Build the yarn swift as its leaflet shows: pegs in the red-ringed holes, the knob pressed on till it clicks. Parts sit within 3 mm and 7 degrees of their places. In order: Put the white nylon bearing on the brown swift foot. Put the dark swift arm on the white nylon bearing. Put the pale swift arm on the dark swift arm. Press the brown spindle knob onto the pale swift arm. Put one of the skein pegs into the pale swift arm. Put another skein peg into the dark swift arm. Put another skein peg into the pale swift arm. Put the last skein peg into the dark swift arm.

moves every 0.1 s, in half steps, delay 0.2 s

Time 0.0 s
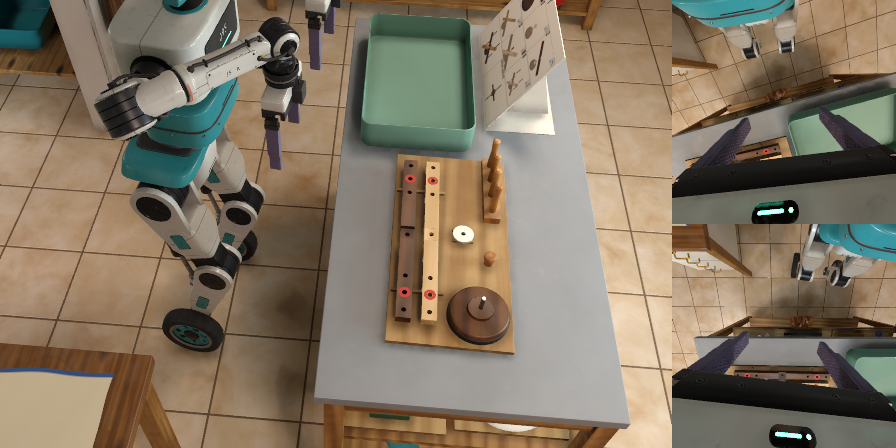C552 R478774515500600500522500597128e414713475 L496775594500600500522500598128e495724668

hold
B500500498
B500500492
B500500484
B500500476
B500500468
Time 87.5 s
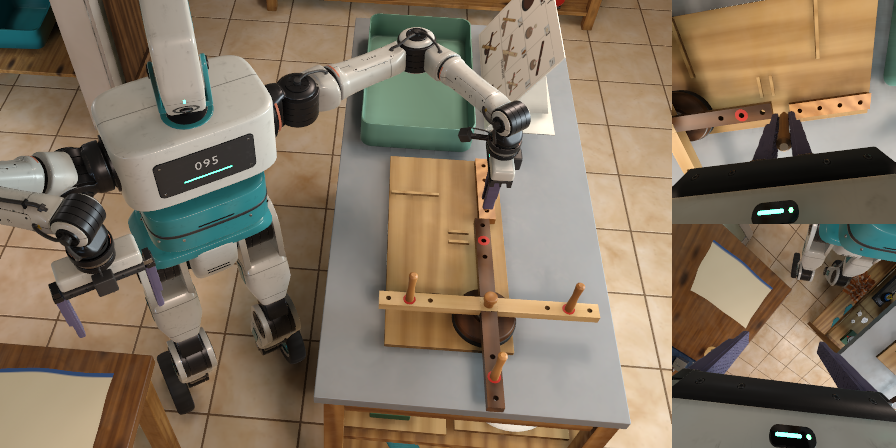C552 R411774410500600500589500546128e339713432 L593822513500600501507499600018e550761577

L491494429
L493504453
L497506478
hold
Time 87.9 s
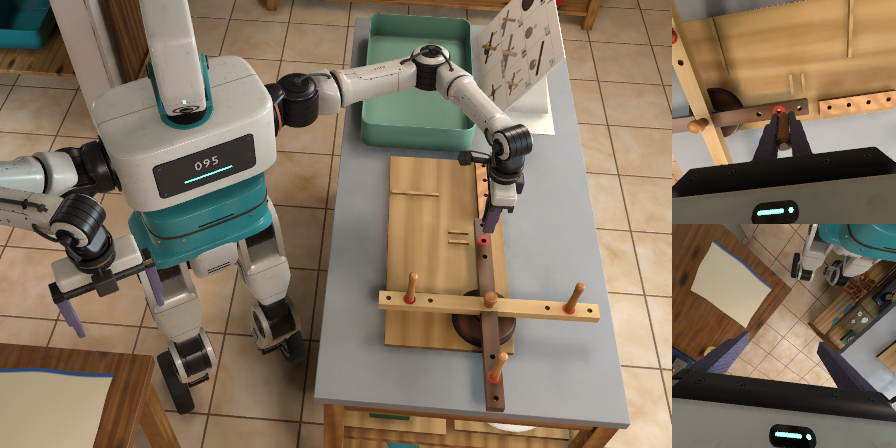C552 R411774410500600500589500546128e339713433 L590820496500600501507499600018e556761563

hold
hold
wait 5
L497504501
L497510501
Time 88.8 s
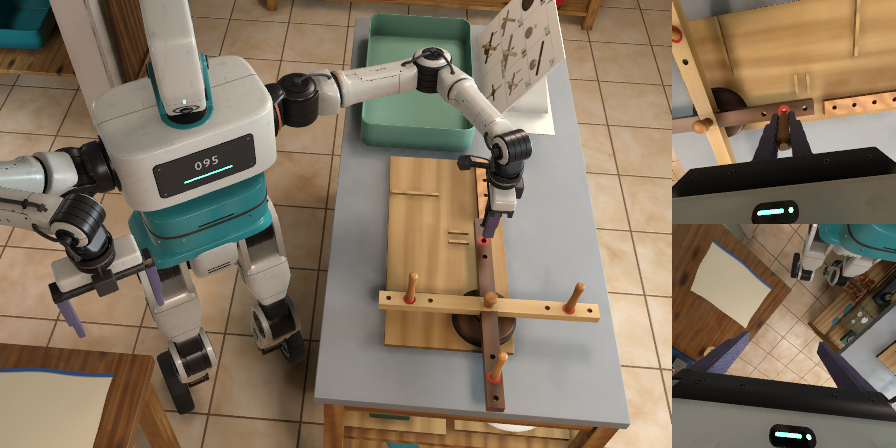C552 R411774410500600500589500546128e339713432 L590820494500600500507500600018e557762561

L500514500
L500514500
L500512500
L500512500
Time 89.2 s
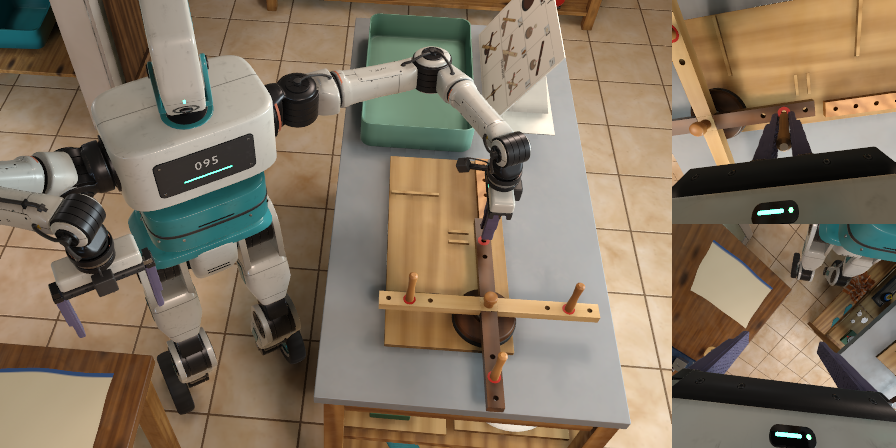C552 R411774410500600500589500546128e339713432 L590823494500600500507500600018e557762561

L500514500
L500516500
L500514500
L500510500
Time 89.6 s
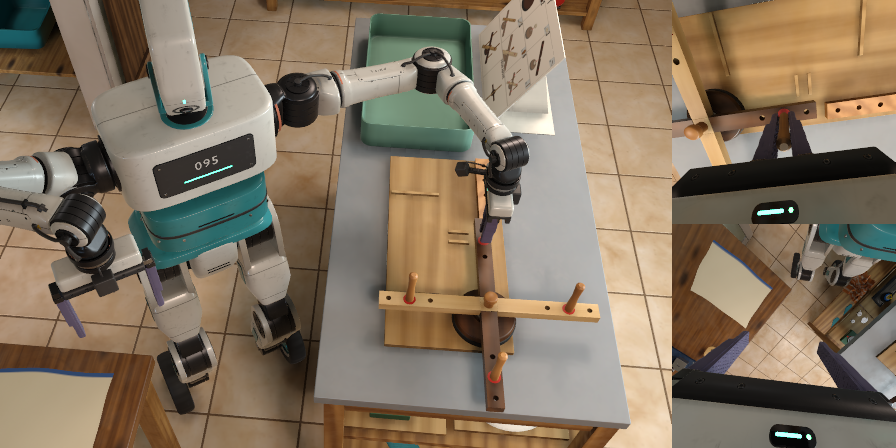C552 R411774410500600500589500546128e339713432 L590826494500600500507500600018e557762562

L500506500
L499504502
hold
L500500500
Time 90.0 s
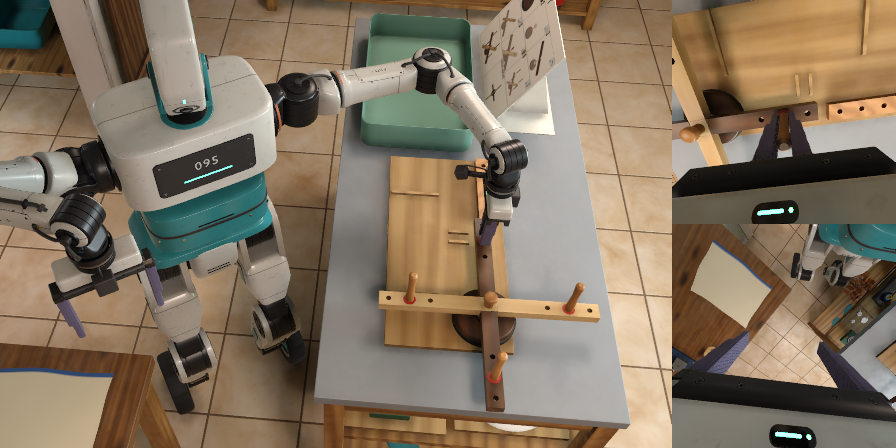C552 R411774410500600500589500546128e339713432 L590828494500600500507500600018e557762562

hold
hold
L500500500500500500521
hold
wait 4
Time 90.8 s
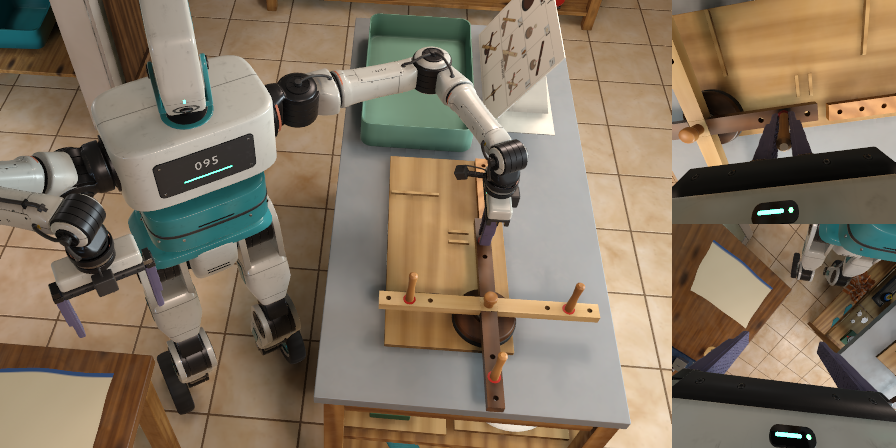C552 R411774410500600500589500546128e339713432 L590828494500600500507500600018e557762562

L500490500
L500472500
L500450500
L498430499
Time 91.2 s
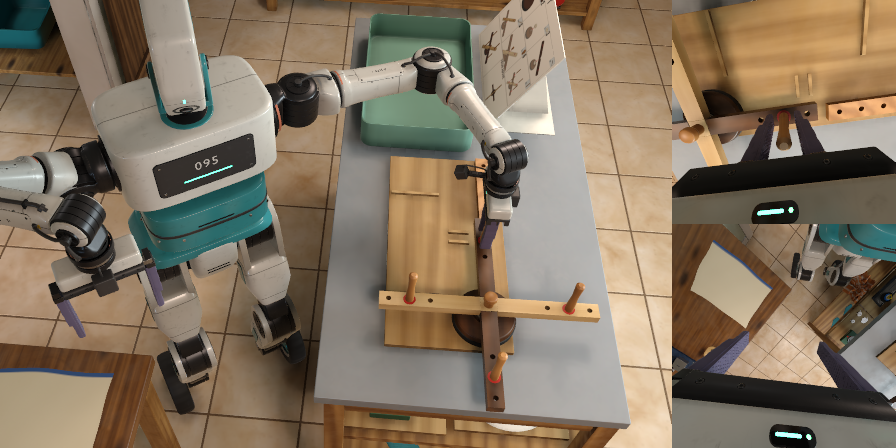C552 R411774410500600500589500546128e339713432 L590827494500600500507500600039e557762562

L495416502500500500522
L490408503
L481412506
L466424512
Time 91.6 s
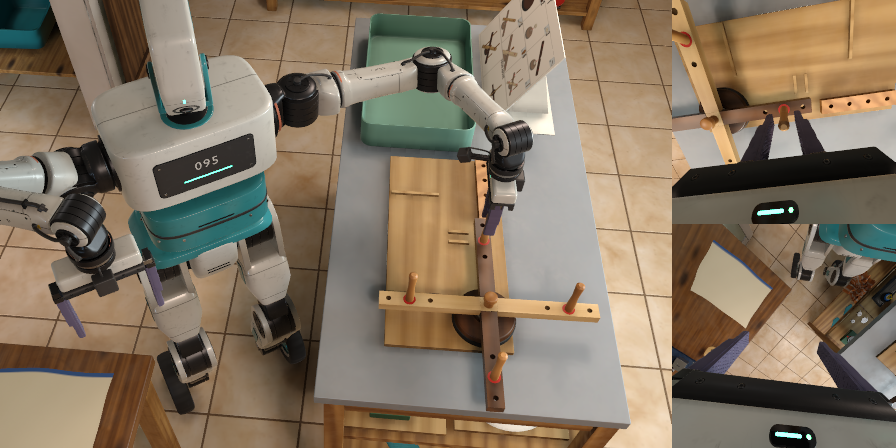C552 R411774410500600500589500546128e339713432 L589813494500600500507500600039e557761561

L462444517
L469468515
L480488508
L490498503
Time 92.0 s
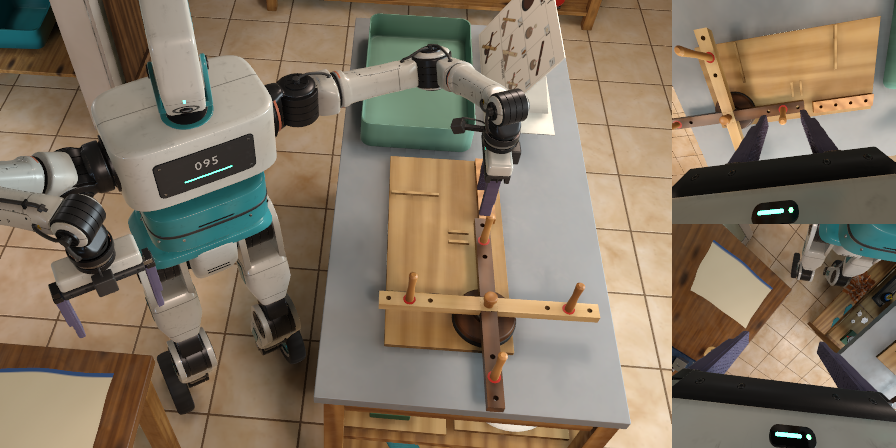C552 R411774410500600500589500546128e339713432 L583796497501600500507500600061e557759561

hold
L500500500
hold
hold
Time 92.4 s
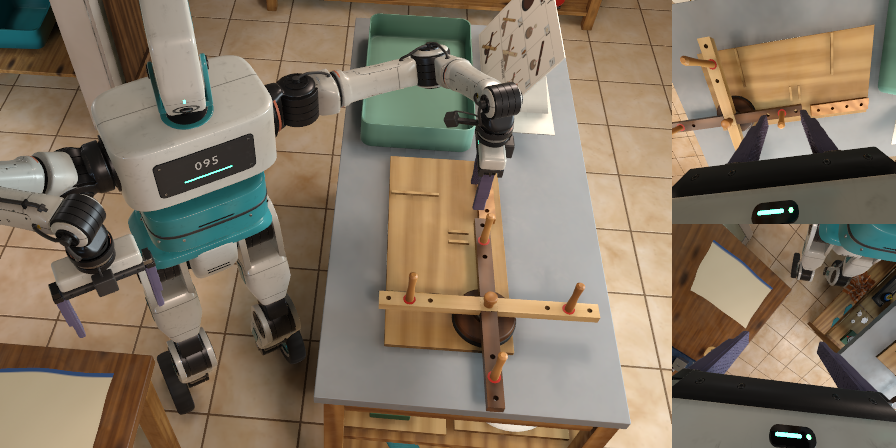C552 R411774410500600500589500546128e339713432 L580794498500600500507500600061e557759562

hold
hold
hold
hold
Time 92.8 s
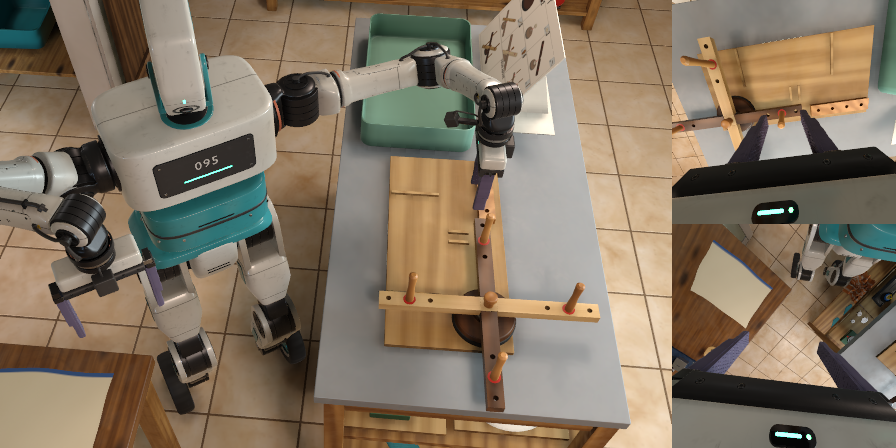C552 R411774410500600500589500546128e339713432 L580794498500600500507500600061e557759562

hold
hold
hold
hold
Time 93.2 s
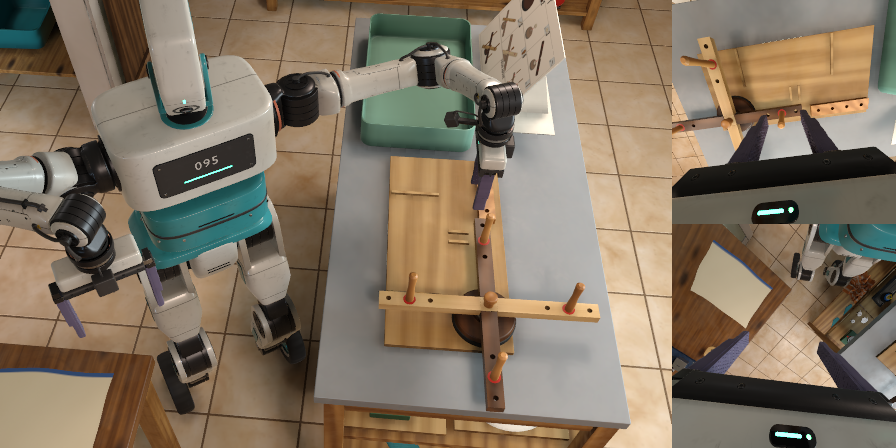C552 R411774410500600500589500546128e339713432 L580794498500600500507500600061e557759562

done
